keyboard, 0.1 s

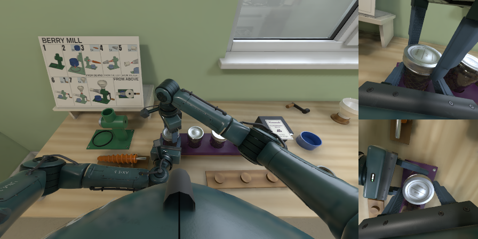R -37 457 351, -1 100 0, -44 -1 90, 72. L -36 502 353, 15 29 95, 99 0 -15, 64. Base. Head 0 47. Camera 563, 0 73 68, 100 0 0

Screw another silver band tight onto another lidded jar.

R> x10 L> x10
